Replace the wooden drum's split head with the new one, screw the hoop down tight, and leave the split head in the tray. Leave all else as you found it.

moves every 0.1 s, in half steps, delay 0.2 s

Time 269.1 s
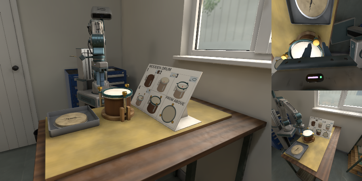C515 R451552461501600500440500580036e431466542

hold
hold
R500502500
R501518498
R500532496
R500532496499500502500
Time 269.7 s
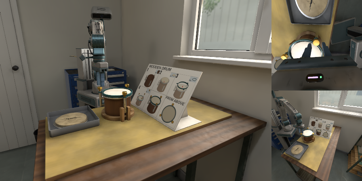C515 R452554461501600500440500580036e431466542

R501522498499500502477
R502510501
hold
hold
R500502500498508499500
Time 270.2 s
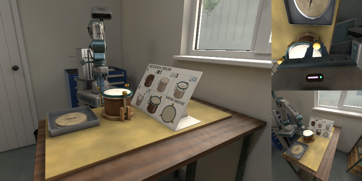C515 R452558460500600500440500580024e432467540

R500504500498550499500
R500504500499596497500
R500504500499618497500
R499504502499622497500
R501504503500622500500
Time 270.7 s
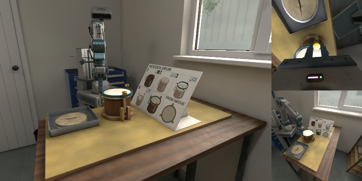C515 R452558460500600500493500600024e434467540

R500504504500622500500
R501504507501624498500
R501504507501624498500
R503504508501622498500
R505504509501622498500
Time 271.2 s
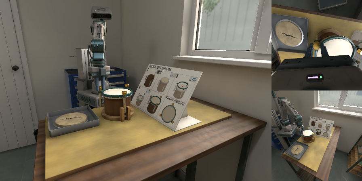C515 R451558459500600499592501539024e438467541

R507504509501622496500
R507506509501622496500
R508504507501622496500
R510504506501622496500
R512504507500622496500
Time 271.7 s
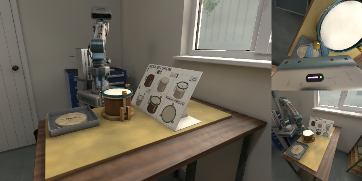C515 R450558459499600500576501434024e442468542

R513504505500622496500
R514504503500622496500
R514504502497622497500
R513504501497622497500
R513506501499622497500
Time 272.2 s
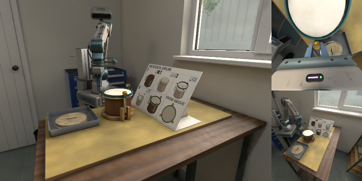C515 R450558460499600500474500404024e448469542

R511504500499622497500
R511504500498614499500
R511504500498572499500
R510504497498528499500
hold
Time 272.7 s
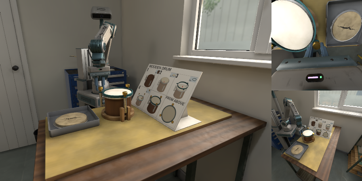C515 R451558460500600500410500457024e454470543

hold
R507504499498500499510
R507504499500492500500
R506504500500450500500
R500500500500404500500
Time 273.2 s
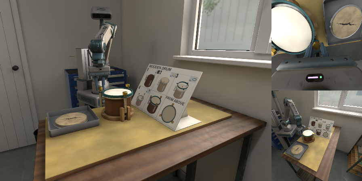C515 R452559460500600500409500458034e454471543

R496498500498382499500
R498500499500380500500
R500500500500380500500
R501500498500380500500
R500498500500378500500
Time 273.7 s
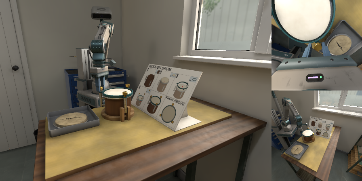C515 R451559460500600500487500401034e447469543

R500500500500378500500
R500500500499378502500
R502500501499380502500
R502500501502380501500
R500500500502380501500
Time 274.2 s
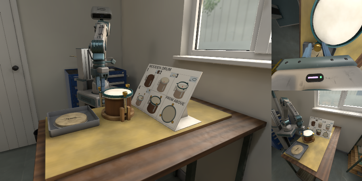C515 R452559460500600500590500455034e442468542

R498500499500378500500
R497500501500378500500
R499500502499380502500
R500500500499380502500
R500500500500378500500
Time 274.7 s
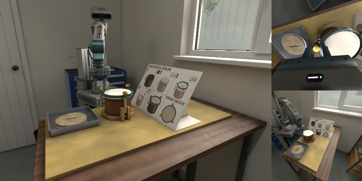C515 R451559460500600500579500561034e437467541

R500500500502378501500
R500500500501380503500
R500500500499380502500
R500500500500380500500
R500500500500388500479
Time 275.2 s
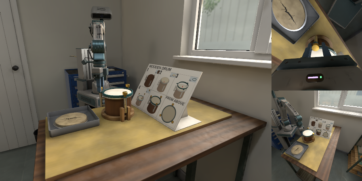C515 R451559460500600500490500599034e433467540

R501500498500428500500
hold
R500500500500496500500
R500500500500508500500
R500500500500550500500
